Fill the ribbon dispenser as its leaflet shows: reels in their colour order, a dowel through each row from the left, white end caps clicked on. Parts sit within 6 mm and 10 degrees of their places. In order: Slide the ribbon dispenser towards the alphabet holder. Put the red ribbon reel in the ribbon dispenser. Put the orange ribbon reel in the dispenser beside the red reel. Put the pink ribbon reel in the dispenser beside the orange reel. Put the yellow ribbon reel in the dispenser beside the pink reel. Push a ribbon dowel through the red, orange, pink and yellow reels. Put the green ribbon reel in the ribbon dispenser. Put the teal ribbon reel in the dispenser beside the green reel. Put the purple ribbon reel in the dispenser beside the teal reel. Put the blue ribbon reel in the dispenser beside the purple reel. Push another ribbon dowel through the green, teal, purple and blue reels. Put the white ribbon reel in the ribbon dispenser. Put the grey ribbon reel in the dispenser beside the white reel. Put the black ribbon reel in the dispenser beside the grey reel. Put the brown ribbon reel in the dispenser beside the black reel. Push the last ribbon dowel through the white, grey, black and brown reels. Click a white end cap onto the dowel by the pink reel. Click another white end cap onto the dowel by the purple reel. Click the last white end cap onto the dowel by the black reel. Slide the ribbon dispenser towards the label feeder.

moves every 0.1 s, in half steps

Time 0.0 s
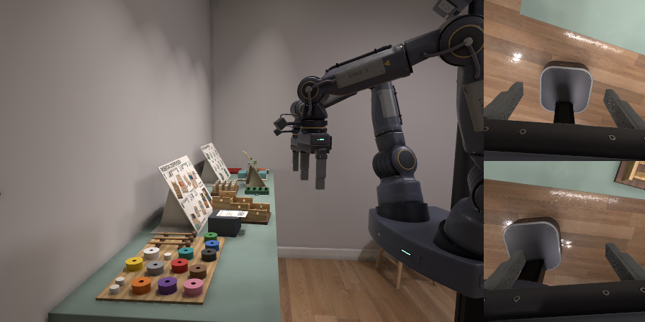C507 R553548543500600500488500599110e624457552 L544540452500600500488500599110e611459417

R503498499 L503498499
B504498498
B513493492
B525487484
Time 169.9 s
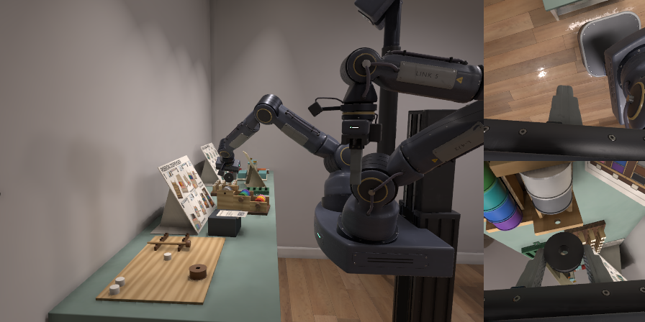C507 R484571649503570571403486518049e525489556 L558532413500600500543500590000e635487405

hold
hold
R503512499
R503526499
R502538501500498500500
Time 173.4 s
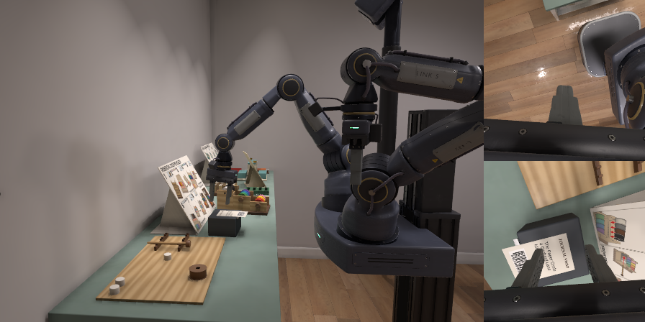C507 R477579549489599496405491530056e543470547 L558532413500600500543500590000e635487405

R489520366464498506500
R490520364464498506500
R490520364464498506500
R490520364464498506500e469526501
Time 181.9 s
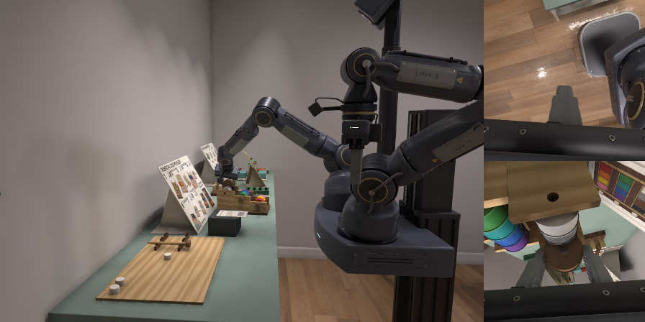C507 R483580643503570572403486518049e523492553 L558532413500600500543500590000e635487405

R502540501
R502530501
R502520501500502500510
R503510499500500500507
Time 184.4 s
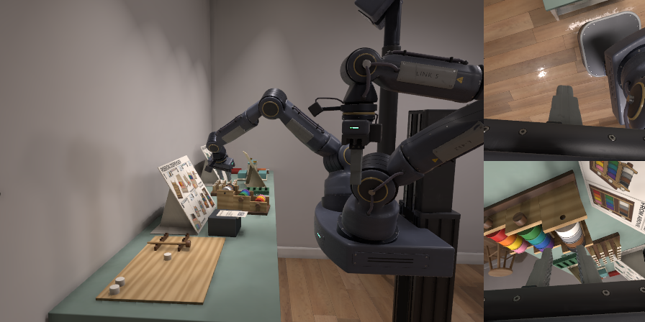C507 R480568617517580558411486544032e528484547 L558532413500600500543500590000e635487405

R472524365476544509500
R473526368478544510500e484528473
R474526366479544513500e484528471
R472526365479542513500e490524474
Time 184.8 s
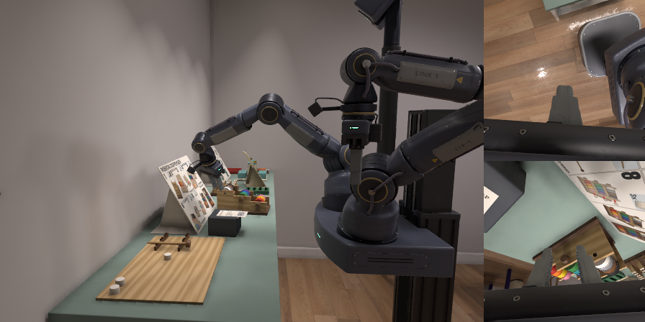C507 R473574588525589538432488572032e526489541 L558532413500600500543500590000e635487405

R473526363478542514500e492522474
R473526368482542516500
R471526367484542517500
R471526367484540517500
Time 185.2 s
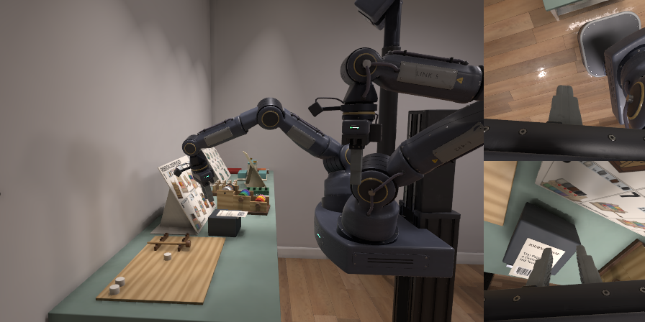C507 R466579559523596519458492590032e524493534 L558532413500600500543500590000e635487405

R471524369485540520500
R470524371487540520500
R470522371487538520500e507518450
R472522376488538521500
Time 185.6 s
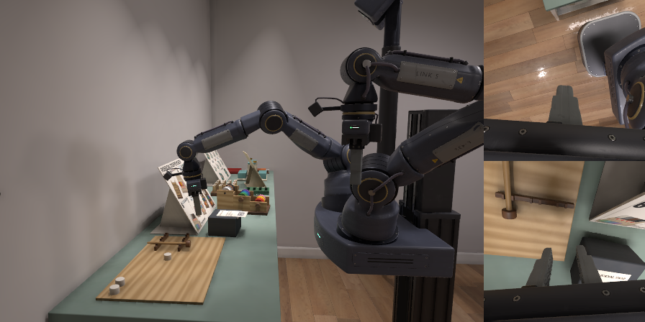C507 R460583534513599506484496599032e525497525 L558532413500600500543500590000e635487405

R473520388491534520500
R479516405495528517500
R484510434496520514500
R492506459496512509500
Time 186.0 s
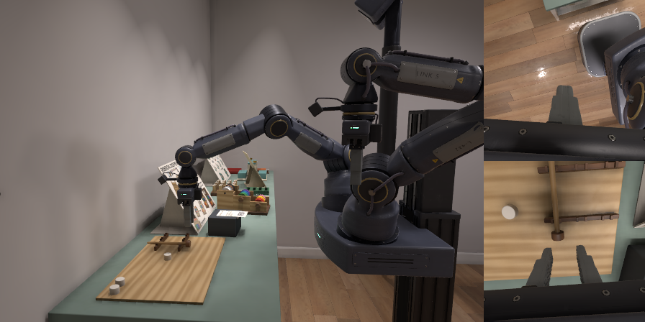C507 R454587512501600500506500600032e527500516 L558532413500600500543500590000e635487405

R497504481498506504500
hold
hold
hold
hold
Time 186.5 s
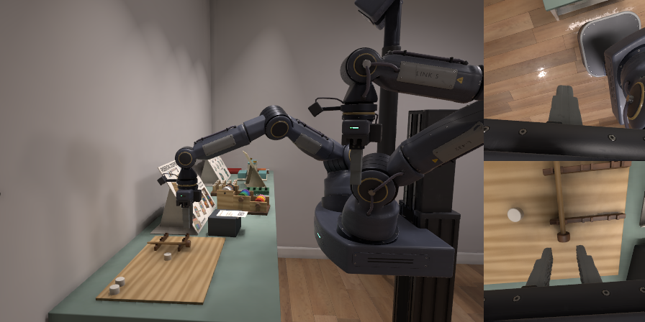C507 R454588510500600500508500600032e527501515 L558532413500600500543500590000e635487405

hold
R501498503
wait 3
R504514502
R504532500
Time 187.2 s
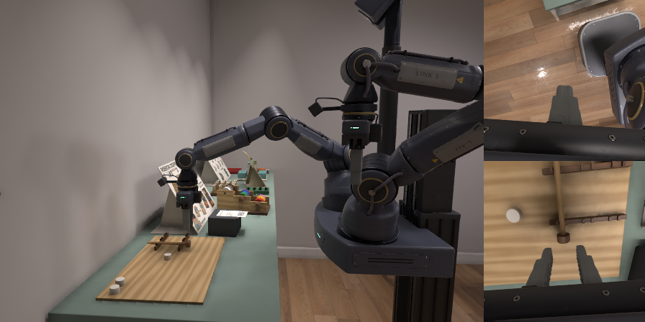C507 R454590511500600500508500600032e527501515 L558532413500600500543500590000e635487405

R506546501
R507554499
R504546500
R504538502
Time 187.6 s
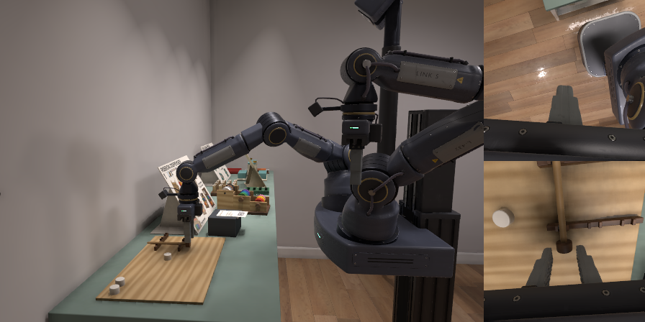C507 R455600510500600500508500600032e525506514 L558532413500600500543500590000e635487405

R501530503
R502524501e497518492
R502514501
R502502501
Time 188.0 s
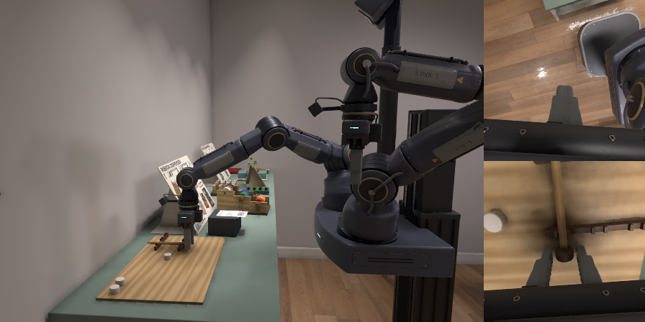C507 R455605510500600500508500600032e524510513 L558532413500600500543500590000e635487405

hold
R502498501499502502468
hold
R501500503500500500500
hold
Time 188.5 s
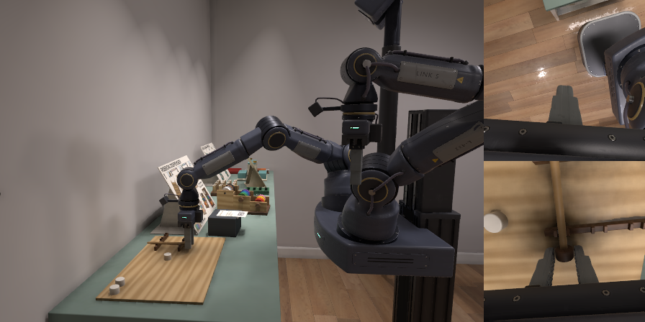C507 R455605510499600500509500600026e524510513 L558532413500600500543500590000e635487405

hold
hold
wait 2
R504480502
R505458502
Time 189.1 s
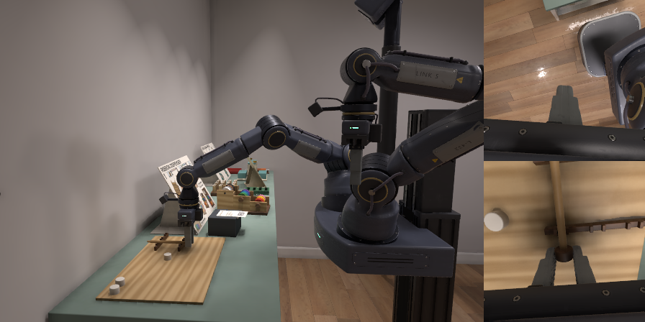C507 R455603510500600500508500600022e525509514 L558532413500600500543500590000e635487405

R512432508498506499500
R525418518495514498500
R550424540487528499500
R575440557480542500500e552400532
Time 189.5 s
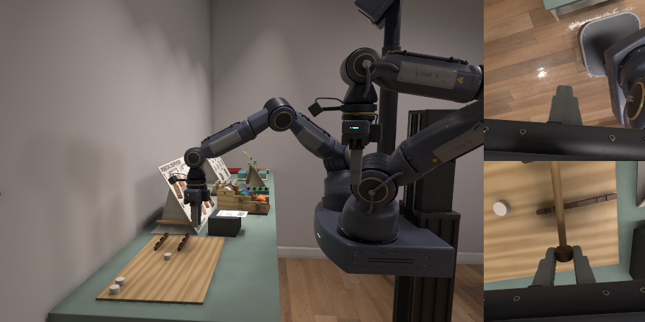C507 R463587516499600493524507597022e530494517 L558532413500600500543500590000e635487405

R588454568478552501500
R588462572477554503500
R578470572478554505500
R564476572480554506500
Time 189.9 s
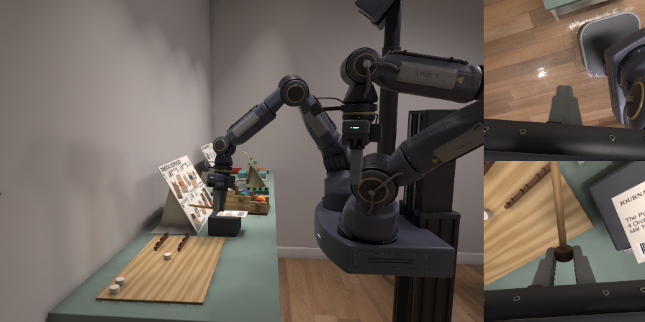C507 R480580531489597478560524577022e543474528 L558532413500600500543500590000e635487405

R546480575481554509500e539452559
R526486575482552512500
R509492578483554514500
R497496580485554515500
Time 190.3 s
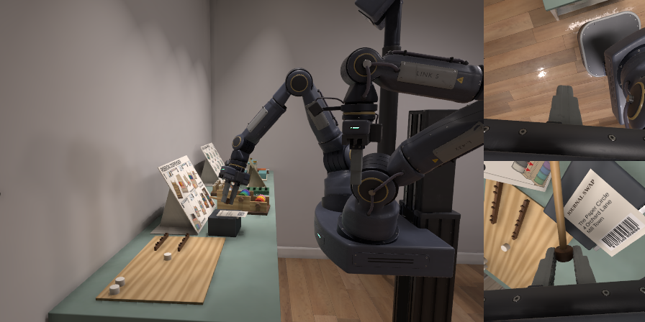C507 R485577547470591473581539543022e550465542 L558532413500600500543500590000e635487405

R485500583486554518500
R475502581489554519500
R468504582491554520500e496504557
R462504581493554521500e491508555
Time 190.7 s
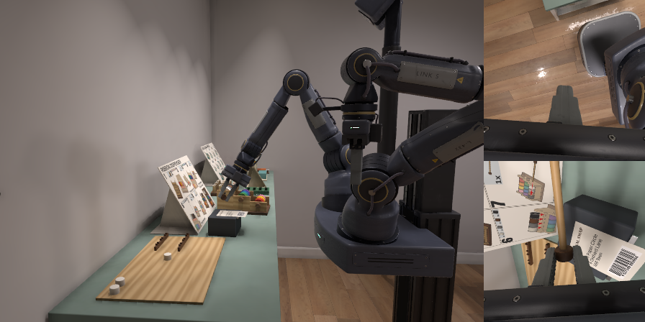C507 R479578565448583483584554504022e551464556 L558532413500600500543500590000e635487405

R458508580494552519500e482514540
R458508575496548520500e468522499
R458508569498544519500e454528464
R459506563501540518500e449534442
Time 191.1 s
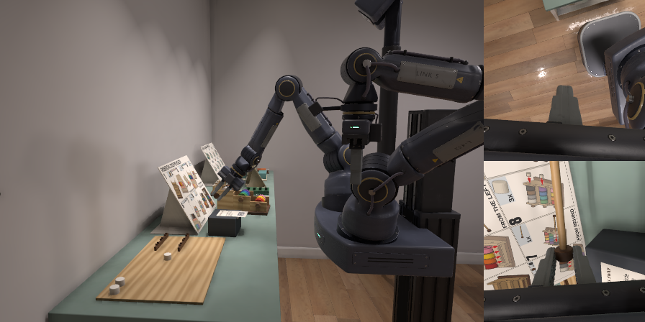C507 R470580582434575502572564474022e544469558 L558532413500600500543500590000e635487405

R465504550502532514500e453536442
R474502534502522510500
R485500520501512507500
hold
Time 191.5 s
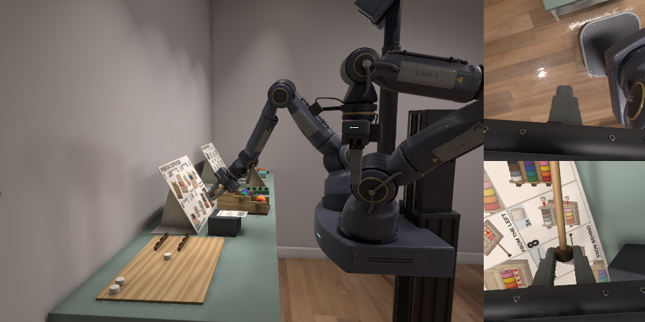C507 R465581588431571513564569465022e537475550 L558532413500600500543500590000e635487405

hold
hold
R500498500
hold
R501498503
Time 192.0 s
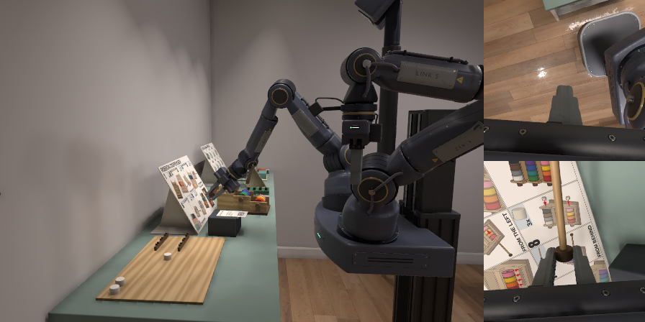C507 R465581588431571513564569465022e537475550 L558532413500600500543500590000e635487405

R504500511
R504500515
R506500516
R508502512499500502500
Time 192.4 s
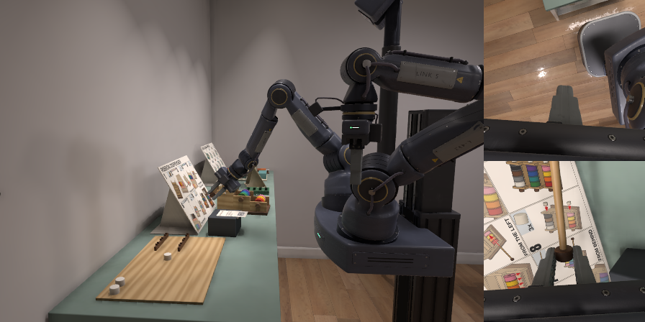C507 R466581591431571513564569465022e537475552 L558532413500600500543500590000e635487405

R509504510
R509506509
R509504510
R507502514
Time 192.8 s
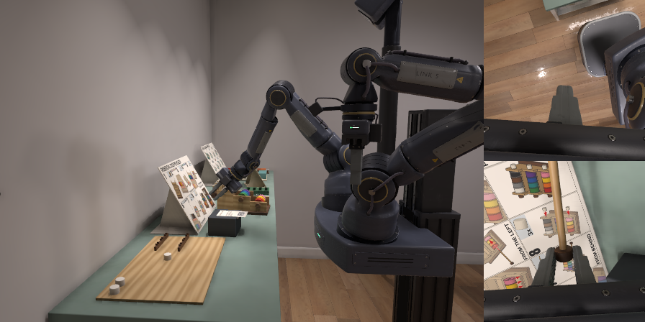C507 R467582592430570512563569465022e536476552 L558532413500600500543500590000e635487405

R509504510503498499500
R513508506507492499500
R521518503514484498500
R524522504519482496500
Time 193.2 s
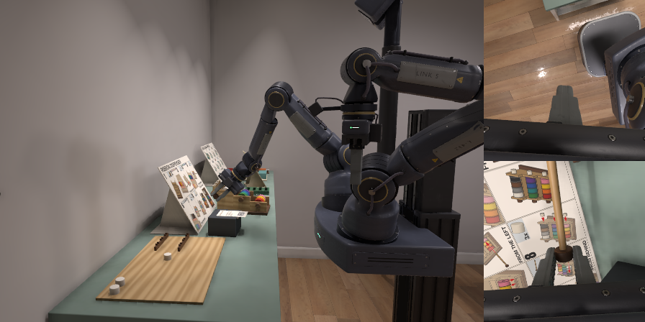C507 R470585594430571512566570474022e534478551 L558532413500600500543500590000e635487405

R520516504517484497500
R513508506512488499500
R507502505507494499500
hold
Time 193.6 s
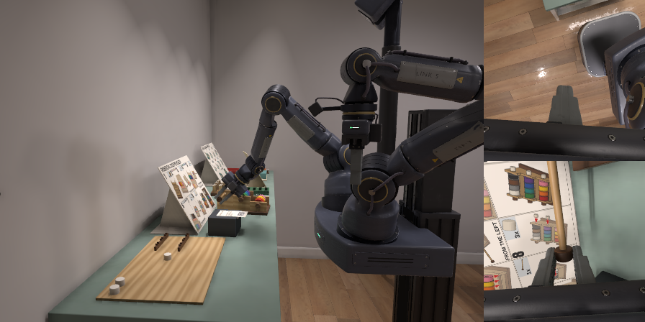C507 R473587595431571513569571486022e531481548 L558532413500600500543500590000e635487405

R500498500502498501500
hold
hold
R502498514
R505498528500500500500
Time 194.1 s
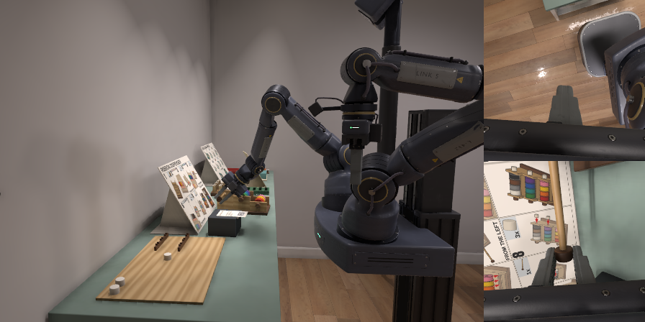C507 R473587596430571513569571487022e531481549 L558532413500600500543500590000e635487405

R507500543
R509498548
R510498551
R511498553
